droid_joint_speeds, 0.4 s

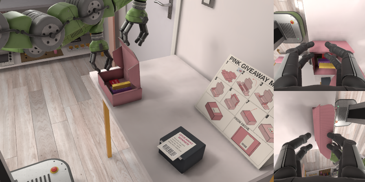R joints -24 70 18 15 125 148 -33, 612 65 996, -18 0 -98, -98 1 18, 42, tips 19 -29 147, 18 29 147, -18 29 147, -18 -29 147. L joints 8 -11 64 55 72 -142 -129, 499 191 816, 0 -28 -96, 100 -2 1, 28, tips 18 22 147, 18 -22 147, -18 -23 147, -18 23 147. Torso joints 647. Base. Camera 179 -847 1434, 37 73 -58, 90 -44 2

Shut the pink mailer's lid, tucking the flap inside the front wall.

[-0.05, -0.66, 0.83, -0.07, -0.19, 0.24, -0.14, 0.66, 0.000, 0.000, 0.000, 0.000, 0.000, 0.000, 0.000, 0.000, 0.000, 0.000, 0.000, 0.000, 0.00, 0.00, 0.00, 0.00, 0.00, 0.00, 0.00, 0.77, 0.000, 0.000, 0.000, 0.000, 0.000, 0.000, 0.000, 0.000, 0.000, 0.000, 0.000, 0.000, 0.000, 0.000, 0.000, 0.000]
